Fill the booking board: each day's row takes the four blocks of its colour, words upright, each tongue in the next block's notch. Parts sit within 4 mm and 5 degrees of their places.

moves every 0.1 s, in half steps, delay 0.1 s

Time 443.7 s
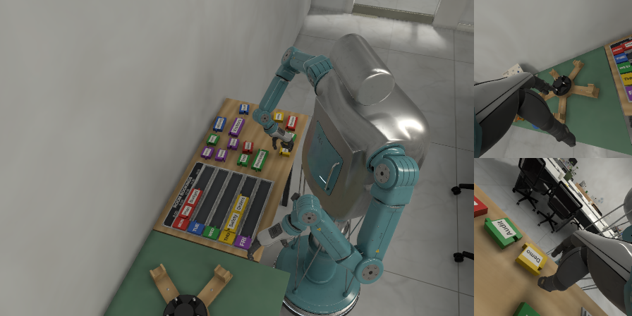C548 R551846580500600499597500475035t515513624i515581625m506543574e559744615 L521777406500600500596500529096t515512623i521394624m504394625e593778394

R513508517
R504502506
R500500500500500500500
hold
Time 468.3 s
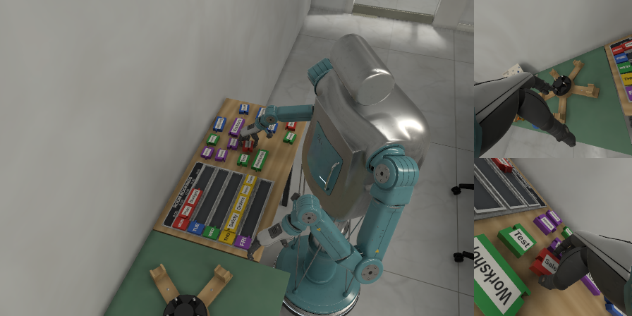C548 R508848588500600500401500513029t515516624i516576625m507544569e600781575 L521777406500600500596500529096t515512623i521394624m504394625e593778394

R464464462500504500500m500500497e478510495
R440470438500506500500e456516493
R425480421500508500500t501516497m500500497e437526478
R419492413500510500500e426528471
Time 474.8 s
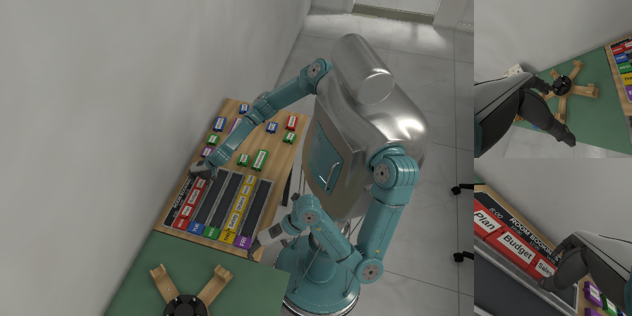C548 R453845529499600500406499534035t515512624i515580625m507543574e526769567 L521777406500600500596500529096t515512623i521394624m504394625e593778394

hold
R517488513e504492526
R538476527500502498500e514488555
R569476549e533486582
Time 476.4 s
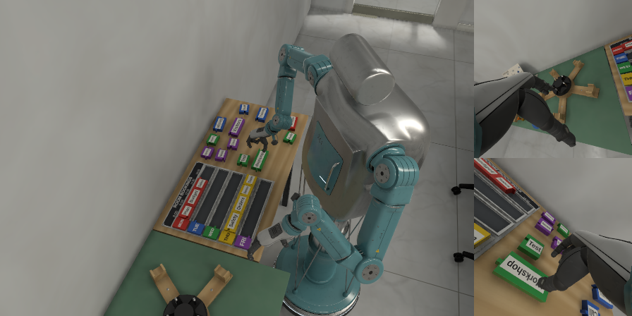C548 R521840576500600500408500540035t515512624i515580625m507543574e554741614 L521777406500600500596500529096t515512623i521394624m504394625e593778394

R607502577500504498500
R607506577
R607512575500504500500
R598522568
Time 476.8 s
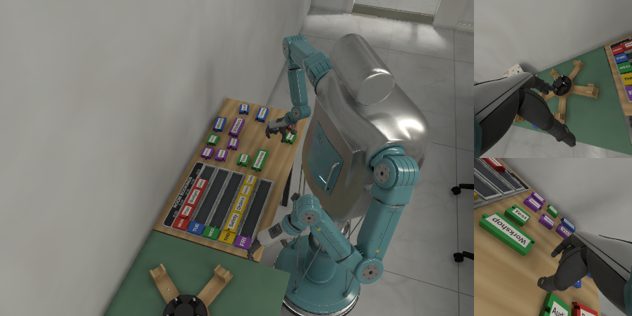C548 R544841592501600500409501542035t515512624i515580625m507543574e557732618 L521777406500600500596500529096t515512623i521394624m504394625e593778394

R584528560
R563526542500502500500
R540520527
R519510513
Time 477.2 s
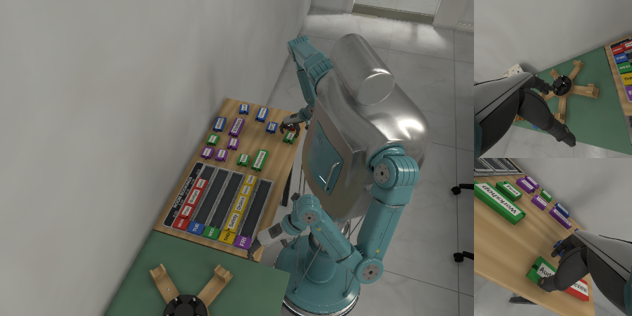C548 R560846603500600499410500543035t515512624i515580625m507543574e563735619 L521777406500600500596500529096t515512623i521394624m504394625e593778394

hold
hold
hold
R496510498
R496518500502502500500e498514496
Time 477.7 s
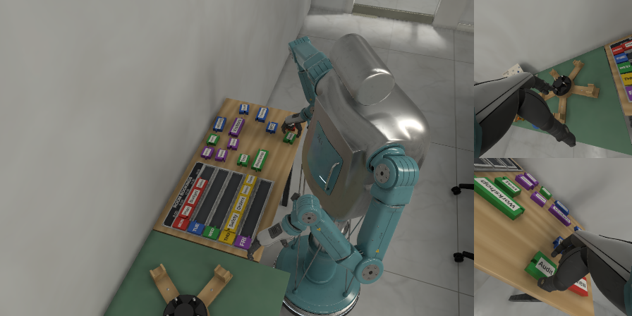C548 R562847604500600499410500544035t515512624i515580625m507543574e564736618 L521777406500600500596500529096t515512623i521394624m504394625e593778394

R498522500
R498520500
R500520500
R500516500
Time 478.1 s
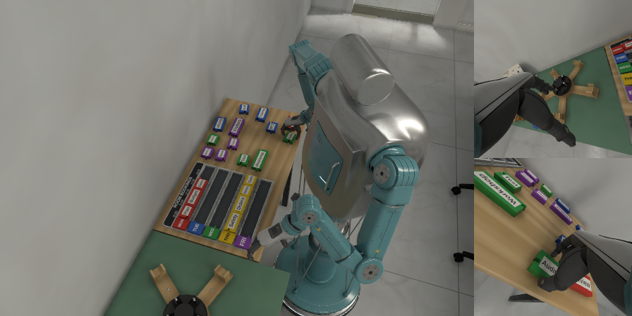C548 R561851604500600500410500544035t515512624i515580625m507543574e564739617 L521777406500600500596500529096t515512623i521394624m504394625e593778394

R500510500
hold
hold
hold
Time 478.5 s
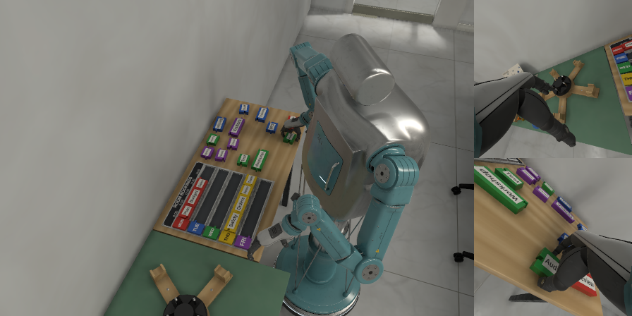C548 R561853604500600500410500544035t515512624i515580625m507543574e565741617 L521777406500600500596500529096t515512623i521394624m504394625e593778394

Rt501505500i500495500
hold
Rt500505500i500495500
Rt500501500i500498500
Rt500507499i500493499m500500499
Rt501513498i501487498m500500497
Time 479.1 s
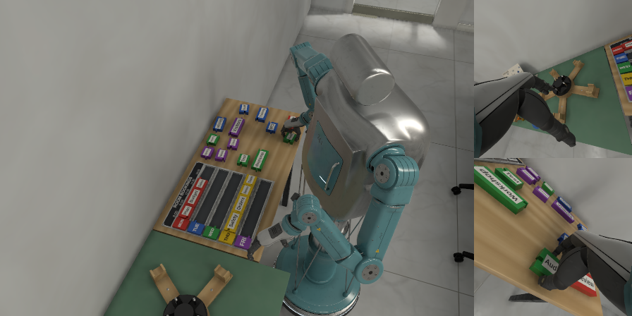C548 R561853604500600500410500544030t515515624i515577625m507543574e565741617 L521777406500600500596500529096t515512623i521394624m504394625e593778394

R500488500t501515498i502485498
R500466500t501516498i502484498m500500497
R494452494m500500497
R485454481500498498500m500500497
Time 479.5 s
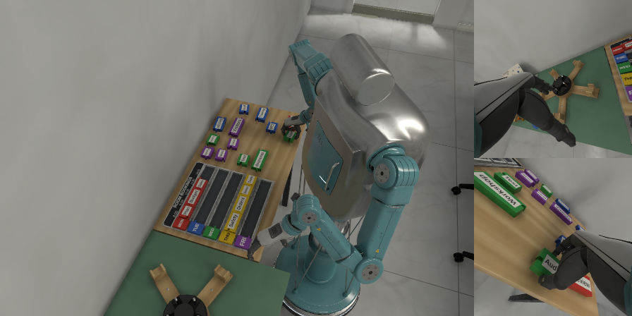C548 R561849604500600500410500544029t515516624i516576626m507543570e564739618 L521777406500600500596500529096t515512623i521394624m504394625e593778394

R469462456i501484497m500500497
R447470426500498500500
R434480406m500500497
R428490399500496500500
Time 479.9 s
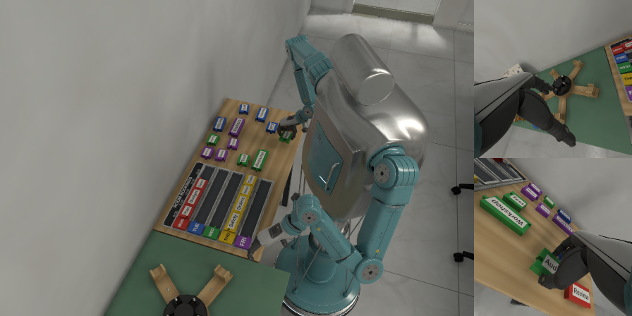C548 R553841593501600501410500543028t515516624i515576626m507543567e560733618 L521777406500600500596500529096t515512623i521394624m504394625e593778394

R426498397498496500500
R426500397498496502500m500501498
R426500397
R429500395500496500500e486572463
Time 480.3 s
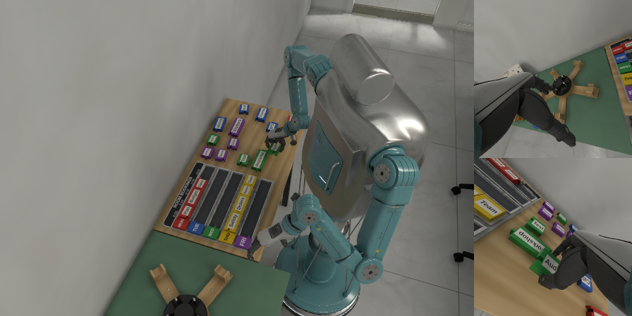C548 R537840571500600500409500541029t515516624i515576626m507544564e559742615 L521777406500600500596500529096t515512623i521394624m504394625e593778394

R428500397e479574453
R426500397500496500500e476574444
R426500397e474574436
R426500397498496502500e469570428
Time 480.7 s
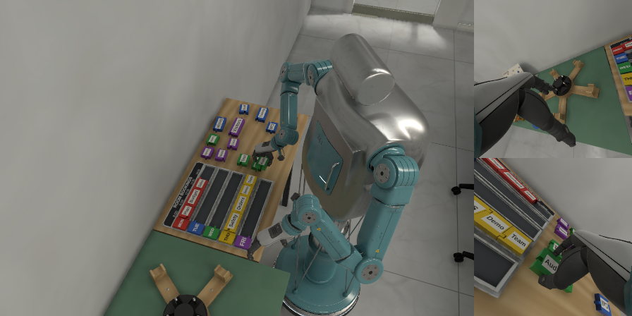C548 R522841549501600500408501539029t515516624i515576626m507544563e556758606 L521777406500600500596500529096t515512623i521394624m504394625e593778394

R428498397e465562422
R426498397e462554413
R426498397500496500500e458548407
R426500397e456538405
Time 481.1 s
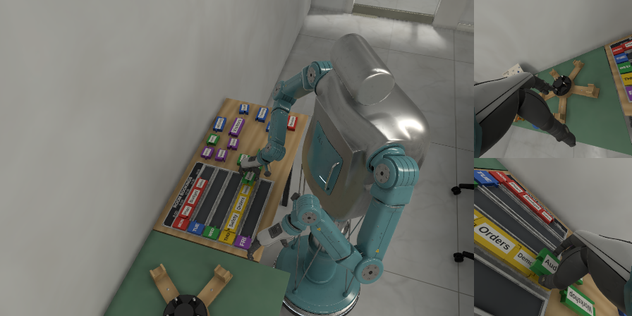C548 R504840525500600500407500537029t515516624i515576626m507544563e546774584 L521777406500600500596500529096t515512623i521394624m504394625e593778394

R428500397e456528401
R428498397498498500500t500516497m500501499
R428500397498496500500
R426504397500496502500
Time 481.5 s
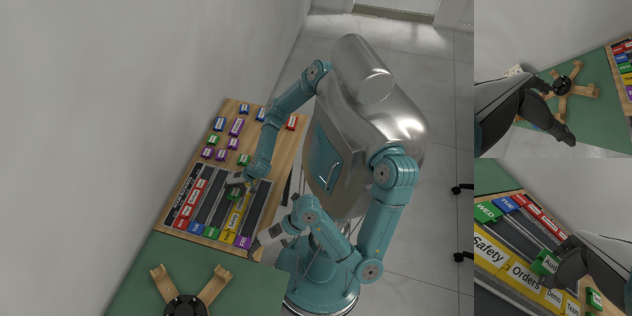C548 R491840506501600500407501535029t515517624i515576626m507545563e539778568 L521777406500600500596500529096t515512623i521394624m504394625e593778394

R430508403500496502500
R438512412
R450512429
R465510450498498502500
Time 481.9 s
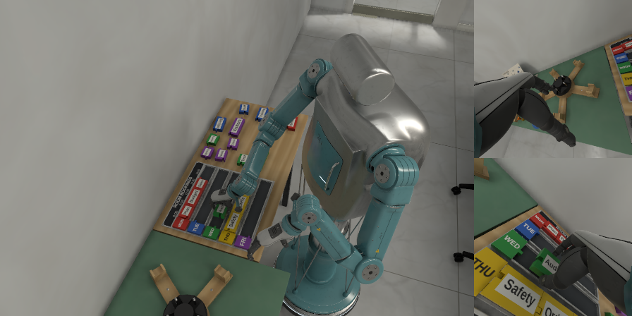C548 R477842486501600500406501533029t515517624i515576626m507545563e532777545 L521777405500600500596500529096t515512623i521394624m504394625e593778394

R480508473
hold
R498502500500500500500
R500500502
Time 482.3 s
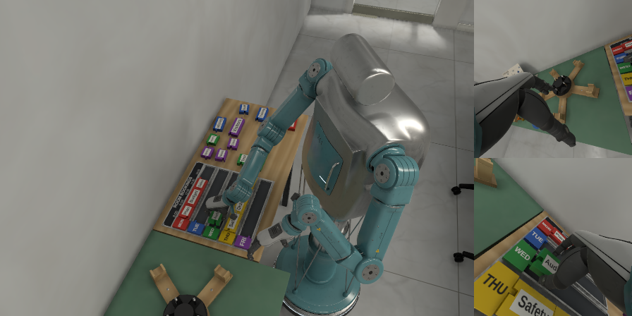C548 R473844481500600499405500533029t515517624i515576626m507545563e530775535 L521777406500600500596500529096t515512623i521394624m504394625e593778394

hold
hold
R500504500e494496500
R500510500
R498512500
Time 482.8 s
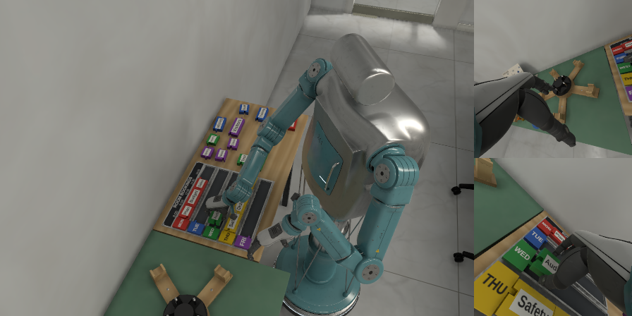C548 R473844481501600500406501533029t515517624i515576626m507545563e530775535 L521777406500600500596500529096t515512623i521394624m504394625e593778394

R500512498500502500500
R500510498
R500512500
R500512500
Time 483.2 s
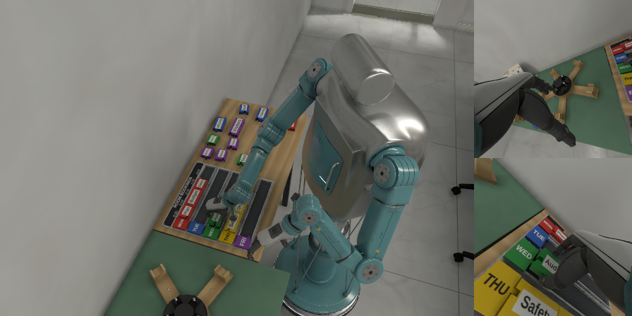C548 R473847481500600500406501534029t515517624i515576626m507545563e530774534 L521777406500600500596500529096t515512623i521394624m504394625e593778394

R500512500
R500508498
R500506498
R500506500
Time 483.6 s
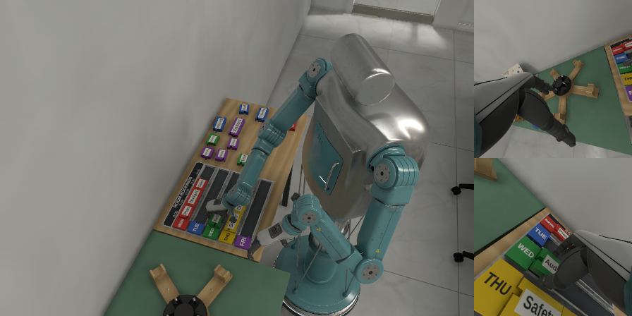C548 R473849481500600500406501534029t515517624i515576626m507545563e531775533 L521777406500600500596500529096t515512623i521394624m504394625e593778394

R500508500
R500512498
hold
hold
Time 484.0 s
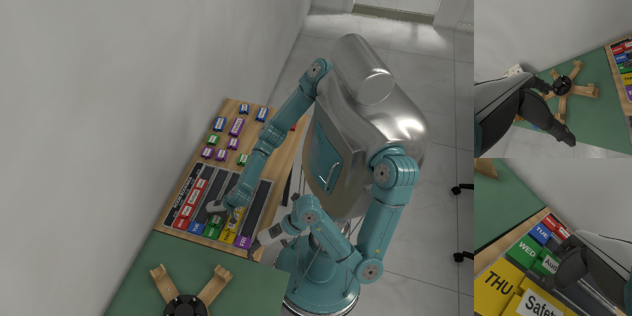C548 R473851481500600500406500534029t515517624i515576626m507545563e531775531 L521777406500600500596500529096t515512623i521394624m504394625e593778394

hold
Rt500509499i501490499
Rt500502500i500498500
Rt500499500i500501500
Rt500499500i500501500
Rt500498500i500502500
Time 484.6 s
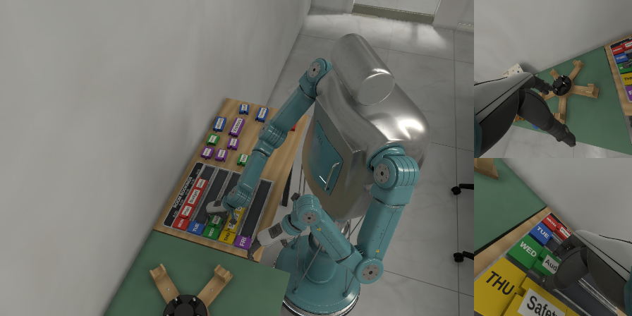C548 R473851480500600500406500534032t514515624i514578626m507545563e531774531 L521777406500600500596500529096t515512623i521394624m504394625e593778394

Rt500497500i500502500
Rt500497500i500504500
hold
Ri500503500
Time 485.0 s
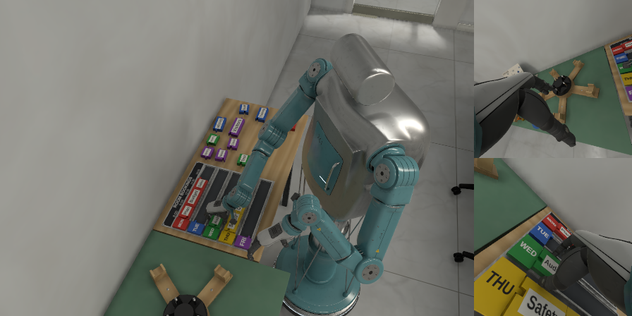C548 R473851480500600500406500534035t514514624i514581626m507545563e531775531 L521777406500600500596500529096t515512623i521394624m504394625e593778394

Rt500497500
R500492500i500499500
R500472500i500499500
R499456508
R498458526t501500500m500499504
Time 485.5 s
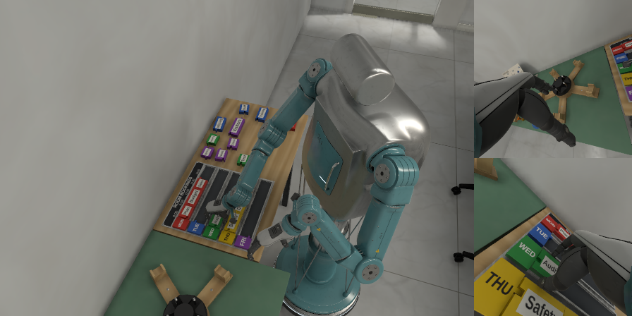C548 R473849480500600500406501534037t514511624i514581626m507545563e531775532 L521777405500600500596500529096t515512623i521394624m504394625e593778394

R497468552t501501500i501500500m500499506
R492480586e494502594
R491488612m500500506e497498612
R490494622t500501500m500500506e505492615
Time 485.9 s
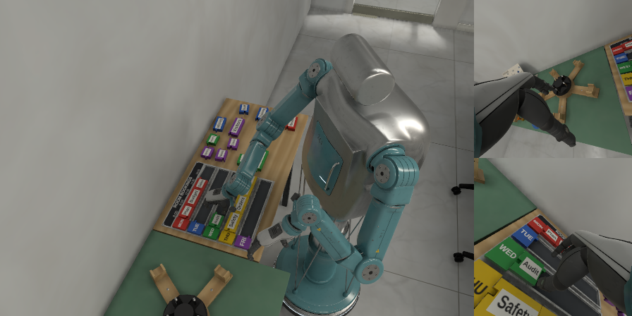C548 R472841491500600500406500534036t515512624i515581626m507544568e529775546 L521777405500600500596500529096t515512623i521394624m504394625e593778394

R490498624e511484607
R490500624e515478603
R490502624e516472597
R490502622500498500500
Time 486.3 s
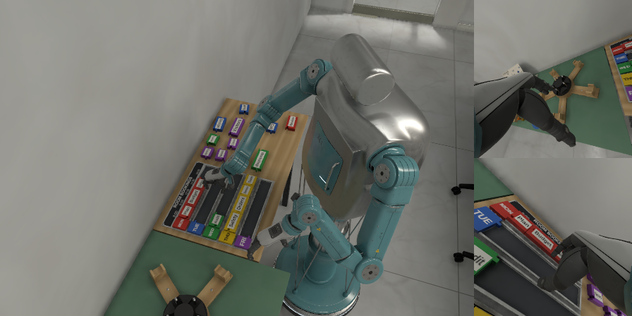C548 R470841520500600500406500533036t515512624i515581626m507544574e532771574 L521777405500600500596500529096t515512623i521394624m504394625e593778394

R490500622
R490500624
R490500624
R490502624e516452565
